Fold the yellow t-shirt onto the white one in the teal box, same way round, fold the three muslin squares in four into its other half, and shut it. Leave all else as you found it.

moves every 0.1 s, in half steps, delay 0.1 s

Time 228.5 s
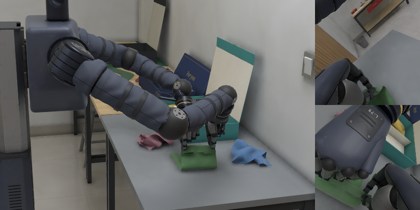C518 R554668655502599485483516597000t515540622i516555623m507545563r490543556l478542551e515619576 L529668650502599484483516597000t516461623i516446624m507455563r490457556l478458551e474609739

R493504538494500498500 L493504538494500498500
R492506548492500498500 L492508548492502498500
R491510550490500497500 L491512550490502497500
R492512546492500498500 L492516546490500499500
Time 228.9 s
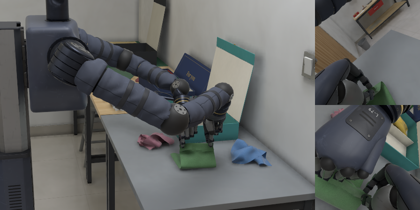C518 R553670664504598479483521596000t515540622i516555623m507545563r490543556l478542551e515618585 L527669659504598478484522596000t516461623i516446624m507455563r490457556l478458551e467612745

R492516539492500498500 L494516540492500500500
R493518536492500498500 L493518536492500498500
R494522534492500498500 L494524534494500498500
R495526530494500498500 L495528532496500499500e481512507
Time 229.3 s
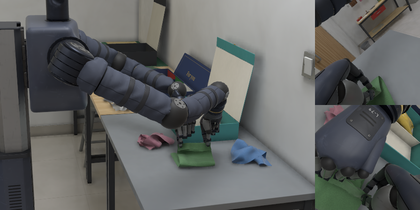C518 R551674671505596473484527595000t515540622i516555623m507545563r490543556l478542551e515617595 L526673667505596473484528595000t516461623i516446624m507455563r490457556l478458551e460617748

R496534526496500499500 L496534528496500501500e484514504
R497540522496500499500 L495540524496500501500e486520498
R497536518496500499500 L497536516496500499500e489520495
R498526512 L499528510
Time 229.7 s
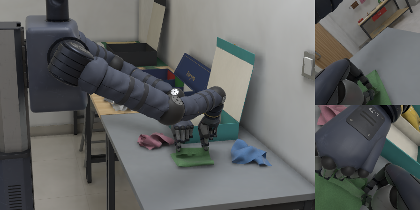C518 R551681676505595470484530594000t515540622i516555623m507545563r490543556l478542551e512618603 L525681672505595470484531594000t516461623i516446624m507455563r490457556l478458551e457620748

R498514506498500499500 L499516504
hold
hold
hold
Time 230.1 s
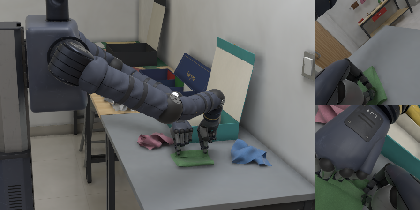C518 R550683677505595469484531594000t515540622i516555623m507545563r490543556l478542551e511618605 L525683673506595470484531594000t516461623i516446624m507455563r490457556l478458551e457621747

R499500496504500499500 L499498496504500501500
R500500494508500500500 L500498492508500502500
R498500491510500503500 L500498487508500500500
R498500491510500503500 L500500487508500500500
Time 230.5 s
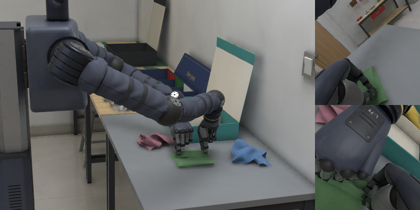C518 R550683676505596474484527595000t515540622i516555623m507545563r490543556l478542551e512619602 L525683671505596474484527595000t516461623i516446624m507455563r490457556l478458551e458620747

L500500494
L501500498502500501500
hold
hold
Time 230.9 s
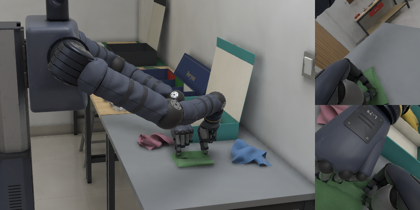C518 R550683676504597476484524596000t515540622i516555623m507545563r490543556l478542551e512620600 L525683671505597476484524596000t516461623i516446624m507455563r490457556l478458551e459619747

hold
hold
Rt501504499i501496499m500500501r500499501l500500501 Lt500492497i501506497m500500501r500500501l500500501
R500498500t500492501i499508501m500500504r499500503l501498503 L498498499t500506500i500493500m500500502r500501502l501502503
R500496500t500479502i499521502m500499509r500498505l501497505 L498496499t500520501i499479501m500501507r500502506l501503505
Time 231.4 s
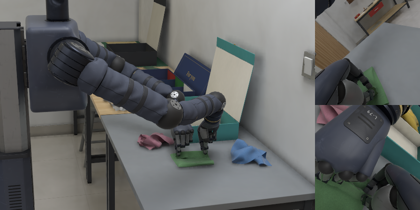C518 R550683676504597476484524596000t515540622i517555624m507545563r490543556l478542551e512620600 L525683671505597476484524596000t516461623i516446624m507455563r490457556l478458551e459619747

Rt500475502i498523502m500499506r500498508l501498507 L500496500t499524502i498476502m500501510r500502508l500502504
R500496500 L500496500r500501507l500501503
R500496500t500492500m499500504r500499505l500500503 Lm500500505
R500496500r500500502l500500502 L500496500l500500502
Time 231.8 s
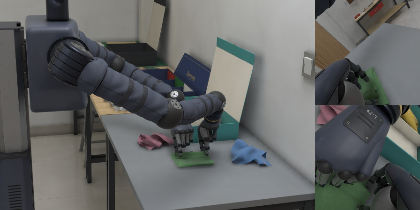C518 R550682676504597476484524596030t515515624i515578626m507544570r490541565l479539558e512620600 L525682670505597476484524596030t515484625i515422626m507456573r490460565l478461556e459619747

Rm500500503r500500501l500500501
R500496500 L500496500l501500502
Ll501500502
R498496499 L500496500
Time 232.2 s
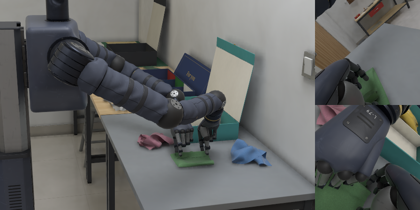C518 R550682676504597476484524596032t515514624i515579626m506543574r490541566l479539560e512620600 L525681670505597476484525596032t514486625i515421626m507457575r490459566l479461558e459618747

R498496499
L500496500
R500498500
R500496500 L500496500
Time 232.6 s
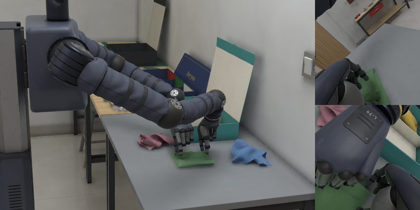C518 R550681676504597476484524596032t515514624i515579626m506543574r490541566l479539560e512620599 L525681670505597476484524596032t514486625i515421626m507456575r490459566l479461559e459618748

hold
hold
hold
R501500498506500502500t500505500i500494500 L501500498506500502500t501495500i501506500
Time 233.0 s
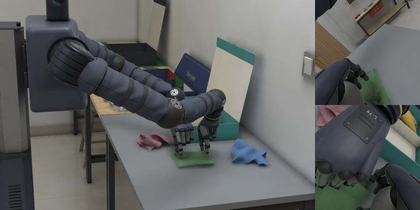C518 R550681676504597476484524596032t515514624i515579626m506543574r490541566l479539560e512620599 L525680670505597476484524596032t514486625i515421626m507457575r490459566l479461559e459618748

R499502496512500502500 L501502496510500503500
R500504494520500504500t500505500e498516466 L504502493516500503500t500494499
R498506491524500503500t501500500i500498499 L502506492522500504500t500495499i500505499m500500499
R500504492526500504500t500504500i501493499m500500499r500500499l500500499 L505504491524500505500t500498500i500501500
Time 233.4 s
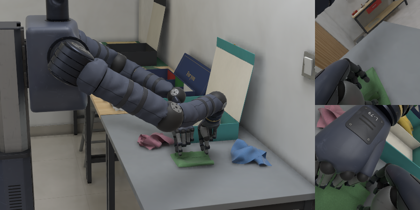C518 R550681675502599486483514598024t515519624i515573626m506543574r490541566l479539560e512623593 L526681670503599485483516597023t515480624i516427626m507457575r490460566l479461559e464615746

R498506493528500504500t500502500i500499500m499500500r500499500l501500500 L502506492524500505500
R498506493528500504500t500503500i500497500 L502506492524500503500e534470483
R498508493525500506500t500501500i500503500m500500501 L504506493522500503500m500500501
R500506494522500504500 L504502493518500503500
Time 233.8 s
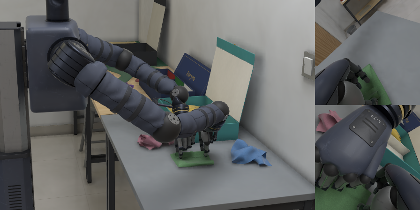C518 R550682674499600506483494598020t515521624i515570625m506543574r490540566l479539559e508629586 L526682669500600502483498599022t515479625i516428626m507457574r490460566l479461559e471609743

R499504496516500503500r500501500 L501504496514500502500
R501502498 L501502498508500500500
hold
hold
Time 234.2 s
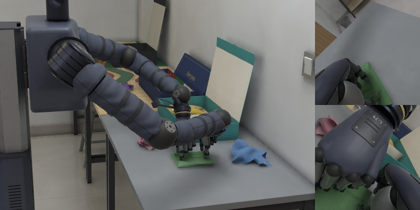C518 R550683674498599516483484597021t515522624i515573625m506543574r490540566l479539560e507631585 L527683669498599511483489598022t515479625i516428626m507457575r490460566l479461559e473608741

hold
R498500508 L498498508
R495500515 L497500516
R496498522 L496500522
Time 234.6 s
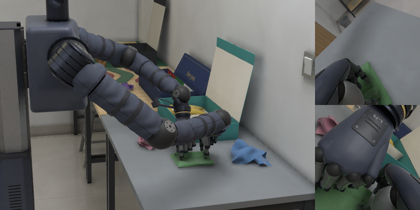C518 R549683675498599516483484597021t515522624i515573625m506543574r490540566l479539560e507631586 L526683670498599511483489598022t515479625i516428626m507457575r490459566l479461559e472608742

R496500522 L496500522
R496500520 L496500520
R497500518 L496502520
R497500518 L496500520
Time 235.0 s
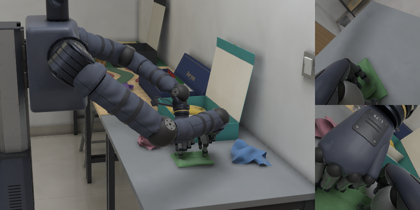C518 R549683680498599515483484597021t515522624i515573625m506543574r490540566l479539560e507630590 L526683674498599510483489598022t515479625i516428626m507457575r490459566l479461559e470607744

R496500520 L496500520
R496500520 L496500520
R496500520 L496500520
R496500520 L496500520
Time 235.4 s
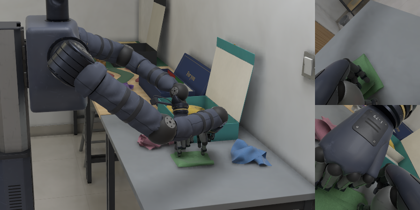C518 R548683684497599515483484597021t515522624i515573625m506543574r490540566l479539560e507630593 L525683679498599510483489598022t515479625i516428626m507457575r490459566l479461559e468607747

R498500520 L496500520
R496500520 L496502520
R496500520 L496500520
R497500518 L496500520
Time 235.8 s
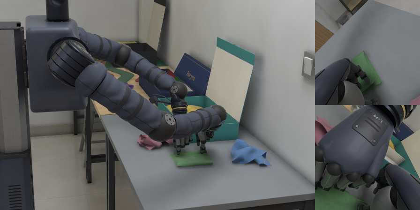C518 R547683688498599515483484597021t515522624i515573625m506543574r490540566l479539560e506629598 L524683683498599510483489598022t515479625i516428626m507457575r490459566l479461559e466607749

R496500520 L496500520e495492509
R496500520 L496500520
R497500518 L499500518
R497498511 L498500512
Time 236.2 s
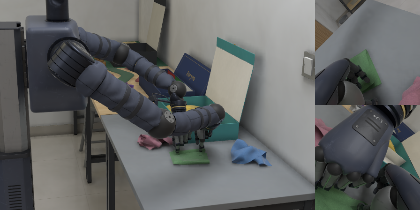C518 R546683692497599515483484597021t515522624i515573625m506543574r490540566l479539560e506628602 L523683687498599510483489598022t515479625i516428626m507457575r490460566l479461559e464606751

hold
hold
hold
hold
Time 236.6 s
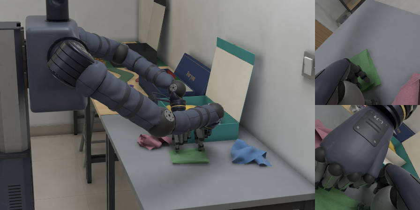C518 R546683693498599515483484597021t515522624i515573625m506543574r490540566l479539560e506628602 L523683688498599510483489598022t515479625i516428626m507457575r490459566l479461559e464606751

R500484500 L500484500
R500466500 L500468500
R500452500 L499452502
R499448498500502500500e516484482 L497446503
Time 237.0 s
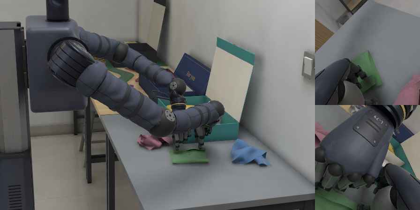C518 R546679693498599515483484597021t515522624i515573625m506543574r490540566l479539560e507627600 L523679688498599510483489598022t515479625i516428626m507457575r490459566l479461559e463603753

R502454494499506502500e513486477 L498448506498502501500
R505466485498510501500e513492472 L498456508496502501500
R508474475496512501500 L495464511494502500500
R512476462496512499500 L492466512494502500500
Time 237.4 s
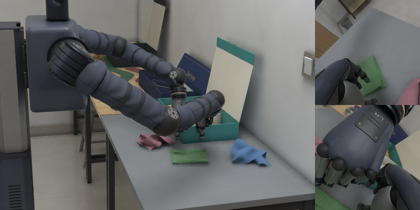C518 R547670691498599514489486598021t515522624i515573625m506543574r490540566l479539560e510625594 L523669689498600508484491598022t515479625i516428626m507457575r490459566l479461559e461599756

R515478450498512499500 L492466514494502498500
R518482441498514501500 L491470516496504499500
R523486430496514501500 L488474517496504501500
R526488420496512501500 L488478519496502501500
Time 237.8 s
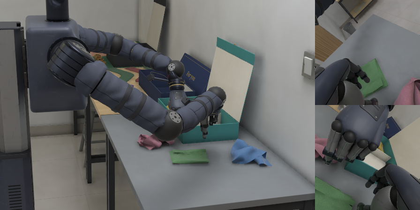C518 R550666680500599512498488599021t515522624i515573625m506543574r490540566l479539560e511625582 L521662693499600505486495599022t515479625i516428626m507457575r490459566l479461559e457597759

R529490411498512501500 L487484521494502500500
R530492409498512501500 L487488523
R526496420496510501500 L488494519496502499500
R520496441498506499500 L490498514e487492509
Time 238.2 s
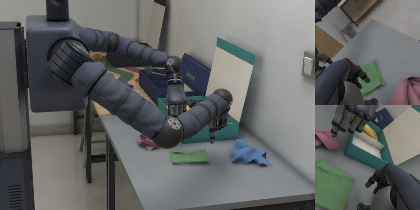C518 R557664661500600510507490599021t515522624i515573625m506543574r490540566l479539560e510624568 L518659697500600501488499599022t515479625i516428626m507457575r490460566l479461559e452597762

R510498467 L494500506
hold
L500500500
hold
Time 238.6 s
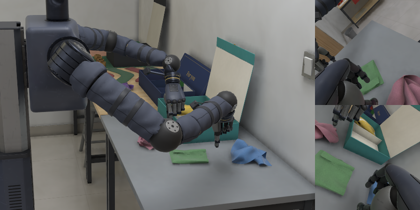C518 R558663655501600510509490599021t515522624i515573625m506543574r490540566l479539560e510624565 L517659698500600500488500599022t515479625i516428626m507457575r490459566l479461559e451596762

R499500502499502502500t500495500i500505500 Lt500503500i499497500
R497502503499506502500t500486500i500513500 L500500500500498500500t500511500i499489500
R493502504501512504500t500484500i500515500 L499498502500494500500t500519500i500481500
R488502507502520507500e495504488 L499498504500490500500t500522500i500479500
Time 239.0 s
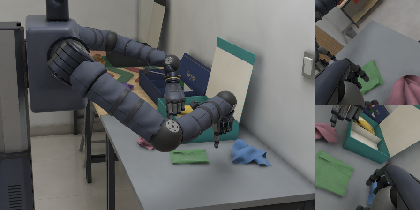C518 R558664656499600509514491599039t515510624i515584625m506543574r490540566l479539560e509625565 L517659698500600500486500599038t515489625i515416626m507457575r490459566l479461559e451596763

R484502510503526509500 L499498504498486499500i500486499
R484504510503530509500t500498500 L499498502498484499500i500494499
R484506510501530511500 L499498504500484500500
R484506510501530511500 L497498503500484500500
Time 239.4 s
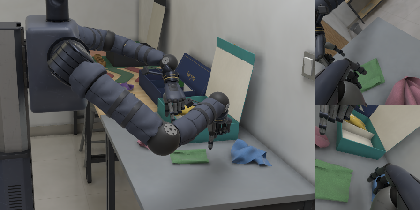C518 R555665658494599512534491593047t515504624i515589625m506543574r490540566l479539560e507626563 L517658699500600500475500597060t515505625i515402625m507457575r490459566l479461559e448595764

R484506510503530509500 L499498504500484500500
R485506508503528509500 L499498504500486500500
R483508507503528511500 L499498502500486500500
R483508507503530511500 L499498502500484500500
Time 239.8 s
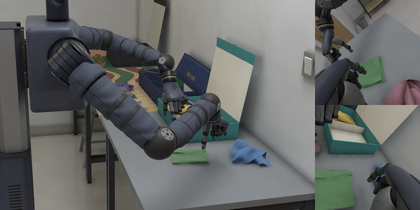C518 R551666660490598516554492584047t515504624i515589625m506543574r490540566l479539560e505630563 L517658700500600500465500594060t515505625i515402625m507457575r490459566l479461559e446595765

R483510507503530509500 L499498504500484500500
R485508508502530509500 L499498504500484500500
R485508508502528509500 L499498504500486500500
R485508508503528509500 L499498504499484502500
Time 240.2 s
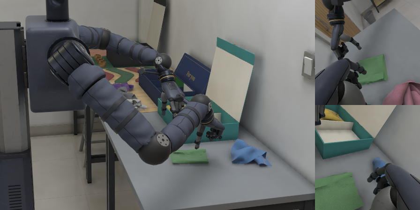C518 R548668662487597520572495570047t515504624i515589625m506543574r490540566l479539560e501634564 L517657701500600499454500589060t515505625i515402625m507457575r490459566l479461559e444594766

R484512505506530508500 L499498504498482501500
R482510505508530507500 L501496504497480503500
R480510504509530505500 L502496507496480505500e493492504
R479512506509528505500 L504498507496480505500
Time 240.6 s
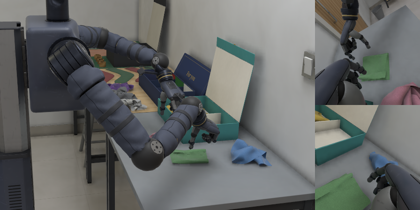C518 R544670663487595528585496552047t515504624i515589625m506543574r490540566l479539560e495640564 L517657702497600497442501581060t515505625i515402625m507457575r490459566l479461559e442593767

R479514506507528504500 L504498507494480505500
R480514504507530504500 L504498507494480505500
R480516504509530505500 L506496508496480505500
R482518503509530505500 L506498506496480505500
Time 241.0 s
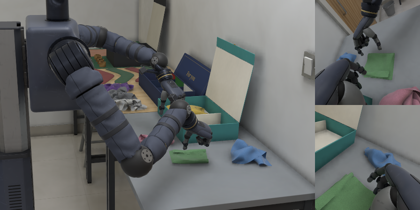C518 R540673664491592537595497532047t515504624i515589625m506543574r490540566l479539560e487646567 L518656703494600493430501572060t515505625i515402625m507457575r490459566l479461559e440592768

R484516504509530505500e467524513 L508498507497478503500
R487518502509528505500e467522513 L508498507496478505500
R491520502507526504500e466522515 L507498504494480505500
R496522499505520504500 L507500504494478505500
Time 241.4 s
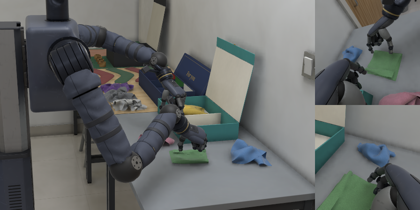C518 R537677665496590544599499511047t515504624i515589625m506543574r490540566l479539560e480651569 L519656704492599489420501560060t515505625i515402625m507457575r490459566l479461559e440592768

R498524499 L507500504494472505500
R498526499500504500500 L510500503493470502500
R500526500 L510500503493472502500e498494501
R500524500 L508500502495476503500
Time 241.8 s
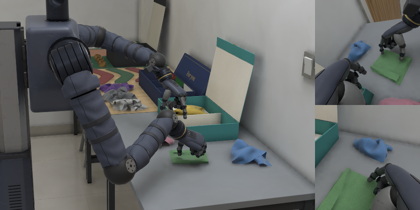C518 R537682665497589545600500506047t515504624i515589625m506543574r490540566l479539560e477653570 L521656705492598482409501542060t515505625i515402625m507457575r490459566l479461559e439592768

R500520500 L506498502497482503500
L502500501
L502500501500498500500
hold
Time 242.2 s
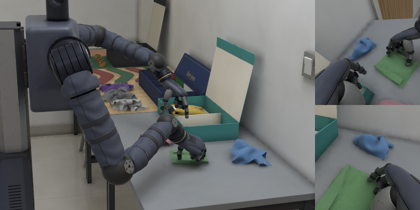C518 R537685665497589545600500506047t515504624i515589625m506543574r490540566l479539560e476653570 L522656705493598480406500535060t515505625i515402625m507457575r490459566l479461559e439592768

hold
R500500500
R500502500
R500504500
R498504499
R498504499
hold
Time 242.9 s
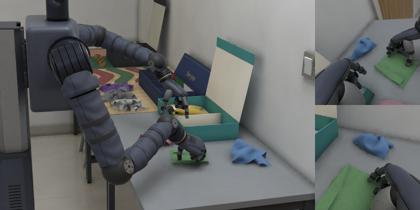C518 R537685665498589545600500506047t515504624i515589625m506543574r490540566l479539560e476653570 L522656705493598480406500535060t515505625i515402625m507457575r490460566l479461559e439592768

R501504498
R502504492
R502504486i499500500
R501506482t499500500
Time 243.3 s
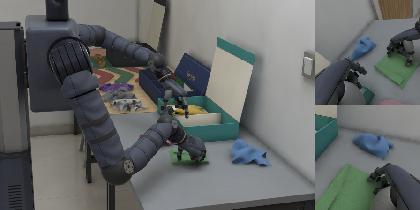C518 R537685664498589545600499507047t516504624i516589625m506543574r490540566l479539560e475653569 L522656705493598480406500535060t515505625i515402625m507457575r490459566l479461559e439592768

R502506480
R503506478i499500501
R503508478
R502508480t498500500i499500500
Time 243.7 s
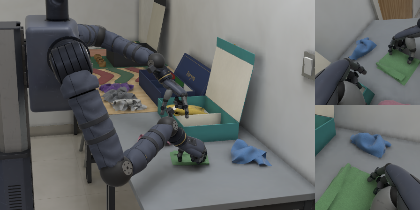C518 R538685661498589546600499507047t516504624i515590626m506543574r490540566l479539560e475653566 L522656705493598480406500535060t515505625i515402625m507457575r490459566l479461559e439592768

R502508480499500502500t498502500i499501500
R503510478t499507500i500495500m500500498r500500499l500500499
R503510478t499513500i500489500m500500497r500500497l500500497
R503510478t499515500i500486500m500500497
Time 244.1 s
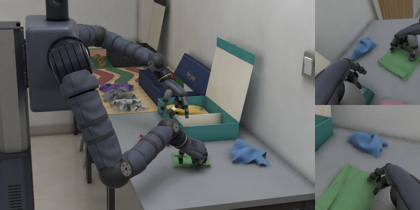C518 R538685657498589546600499507043t517507625i516588626m506543573r490540566l479539559e474652562 L522656705493598480406500535060t515505625i515402625m507457575r490459566l479461559e439592768

R502510480t498511499m500500497r500500497l501500497
R502510480i499493499m500500497r500500497
R503510478t498504499i499494499m500500497l500500498
R501510477m500500497r500500497l500501498
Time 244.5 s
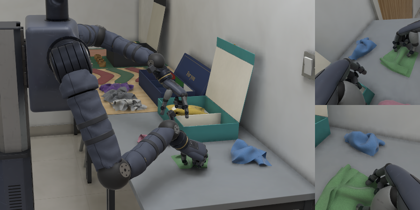C518 R539685653498589546600499507025t517520624i517576625m506543569r491540562l480539555e474652559 L522656705493598480406500535060t515505625i515402625m507457575r490459566l479461559e439592768

R500510479m500501498r499501498
R500510479i499500500m500501500r499501500l500501500
R503510478t499500501m500500502r500501502l500500502
R503510478m500499503r500500502
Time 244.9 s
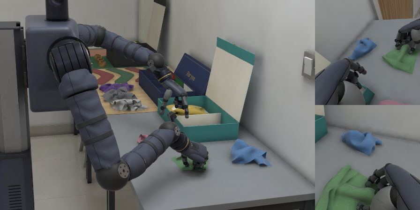C518 R539686650498589546600499507022t517522623i517573625m506544567r490541560l479540554e473651556 L522656705493598480406500535060t515505625i515402625m507457575r490459566l479461559e439592768

R503510478r500500502l500499502
R503510478m500500502r500500502
R503510478i499500500m500500502l500500502
R503510478
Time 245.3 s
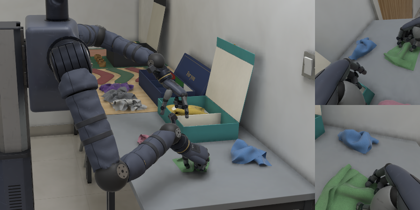C518 R540685646498589546600499507021t518522624i517573625m506543571r490541563l478539557e473650553 L522656705493598480406500535060t515505625i515402625m507457575r490459566l479461559e439592768

R503510478r500500501
Rm500500501
R498510491
hold
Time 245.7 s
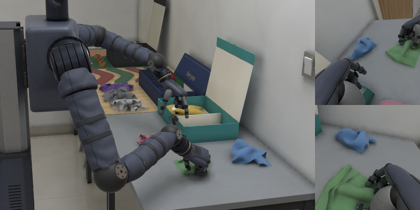C518 R540686643498589546600499507021t518522624i517573625m506543572r490541564l478540558e473649551 L522656705493598480406500535060t515505625i515402625m507457575r490459566l479461559e439592768

R499510496
hold
R499506496
R499502496
R501494498
R501488498t498500500
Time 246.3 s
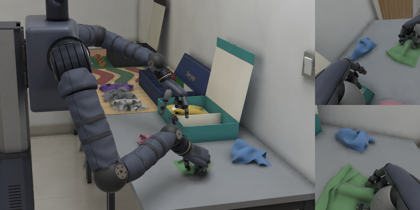C518 R540685643497589546600499507021t517522624i516573625m506543572r490541564l478540558e473649551 L522656705493598480406500535060t515505625i515402625m507457575r490459566l479461559e439592768

R502484499i499500500r500499501
R501482498t500502500i500498500l501499501
R500482500t500507499i500494500m500500499r500500499l501500500
R500484500500498500500t500507500m500500502r500500501l500500501
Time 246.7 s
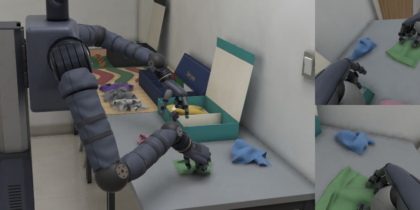C518 R540682643497589545600500507019t515523624i515572625m506543572r490540565l479539558e474648550 L522656705493598480406500535060t515505625i515402625m507457575r490459566l479461559e439592768

R501486498498496501500t500509500i500490500l500500501
R499486496498494501500t500502500i500491500
R500486494498494499500t500503500i500496500
R501486490498494499500t500501500i500499500
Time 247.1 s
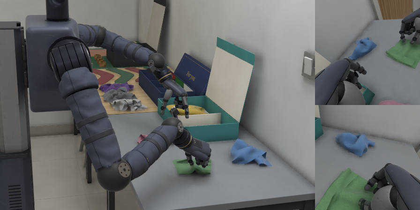C518 R540679642496590544600500510006t516531624i516562625m506543574r490540566l479539559e476647549 L522656705493598480406500535060t515505625i515402625m507457575r490459566l479461559e439592768

R500488487498494501500t500507498i501495498m500500499r500500499l500500499
R500488485498494501500t499500500i500499500m500501500r500500501l500500501
R500488485498494501500t500504499i500495499m500500499r500500499l500500499
R501488484498496499500t501508498i501492498m500500497r500500497l501500497
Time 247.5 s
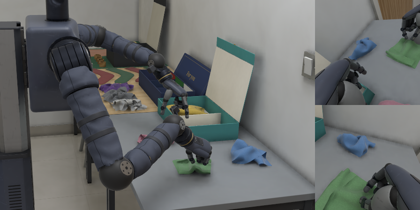C518 R540676639494590542599501514002t515534624i516560625m506544574r490540566l478539559e477644546 L522656705493598480406500535060t515505625i515402625m507457575r490459566l479461559e439592768

R500492487498496499500t500499500i500501500m500500501r499500500l501500500
R499496489t500502500i500499500m499500500r499500500l500500501
Rt499494502i499506502m500500502r500500502
Rl500500501
